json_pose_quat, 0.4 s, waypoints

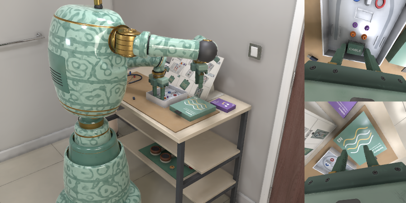R 509 -241 150, 0 -1 -100, -46 -89 0, 43. L 392 -56 44, 1 0 -100, 7 -100 0, 48. Base. Camera -641 -1323 844, 55 70 -45, 79 -62 -1
{"right": {"position": [0.509, -0.241, 0.150], "rotation": [0.003, 0.972, -0.236, 0.003], "gripper": 0.043}, "left": {"position": [0.392, -0.056, 0.044], "rotation": [0.001, -0.999, -0.033, -0.006], "gripper": 0.048}, "base": [0.000, 0.000, 0.000]}

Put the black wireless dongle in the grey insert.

{"left": {"position": [0.390, -0.052, 0.064], "rotation": [0.001, -1.000, -0.024, -0.005]}}
